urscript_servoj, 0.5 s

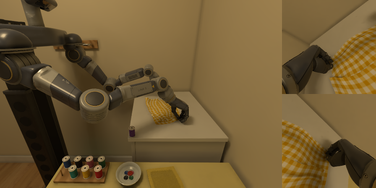R joints 9 67 -68 49 38 -56 34, 699 -50 114, 3 1 -100, 99 14 3, 0, tips 17 48 120, 22 58 125, 4 53 123, -13 54 122, -28 55 109. L joints 11 44 -20 68 4 -72 16, 664 207 115, 3 0 -100, -99 -13 -3, 0, tips 15 -36 124, 21 -51 126, 4 -48 126, -13 -48 122, -28 -51 109. Torso joints 560. Camera 518 -667 516, -3 92 -39, 100 2 -2
servoj([0.1534, 1.1715, -1.1901, 0.8534, 0.6697, -0.9843, 0.5921]) # right
rq_move(255) # right
set_thumb([0.017, 0.048, 0.120]) # right
set_index([0.022, 0.058, 0.125]) # right
set_middle([0.004, 0.053, 0.123]) # right
set_ring([-0.013, 0.054, 0.122]) # right
set_little([-0.028, 0.055, 0.109]) # right
servoj([0.1947, 0.7711, -0.3573, 1.1803, 0.0755, -1.2609, 0.2835]) # left
rq_move(255) # left
set_thumb([0.015, -0.036, 0.124]) # left
set_index([0.021, -0.051, 0.126]) # left
set_middle([0.004, -0.048, 0.126]) # left
set_ring([-0.013, -0.048, 0.122]) # left
set_little([-0.028, -0.051, 0.109]) # left
set_torso([0.560])

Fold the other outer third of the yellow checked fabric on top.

servoj([0.1737, 1.1931, -1.1767, 0.9208, 0.6743, -1.0573, 0.6012]) # right
set_thumb([0.019, 0.066, 0.111]) # right
set_index([0.020, 0.040, 0.118]) # right
set_middle([0.004, 0.048, 0.122]) # right
set_ring([-0.013, 0.051, 0.121]) # right
set_little([-0.027, 0.053, 0.109]) # right
servoj([0.1932, 0.7866, -0.3521, 1.2352, 0.0770, -1.3335, 0.2838]) # left
set_thumb([0.018, -0.068, 0.111]) # left
set_index([0.019, -0.034, 0.119]) # left
set_middle([0.005, -0.039, 0.121]) # left
set_little([-0.028, -0.049, 0.109]) # left
